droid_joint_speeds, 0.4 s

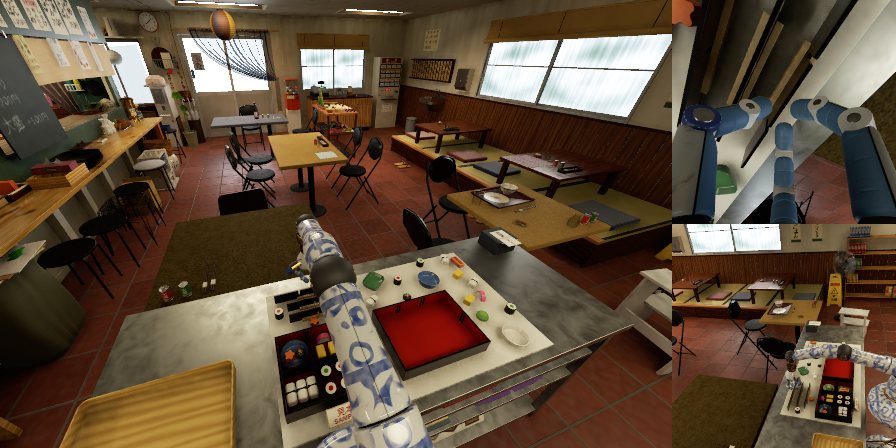R joints -2 66 -9 43 8 71 -3, 702 -11 893, 1 0 -100, 100 -2 1, 19, tips 0 -21 145, 13 8 144, -13 8 144. Torso joints 554. Base. Camera 24 122 1598, 79 -27 -55, -32 -95 0

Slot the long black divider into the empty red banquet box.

[0.00, 0.16, -0.01, -0.19, -0.01, 0.01, 0.01, 0.82, 0.000, 0.004, 0.000, 0.005, 0.003, 0.003, -0.005, 0.002, 0.003, 0.000, 0.000, 0.000, 0.000]
